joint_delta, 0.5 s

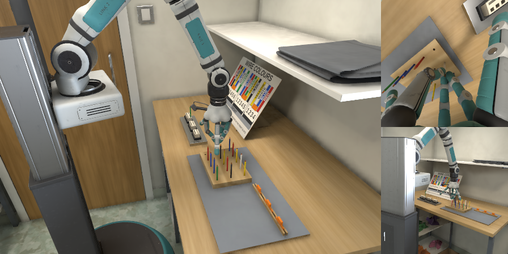R joints 20 38 117 1 26 -6, 490 -158 96, 0 0 -100, 97 -26 0, 2, tips 0 -9 148, 113 -37 129, 6 8 151, -5 7 150, -112 -37 129. Torso joints 774. Base. Camera 23 -912 630, 37 80 -48, 90 -44 -4

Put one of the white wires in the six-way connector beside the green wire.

R432421543498534544498t500510493i492502507m494492491r506492492l507503506
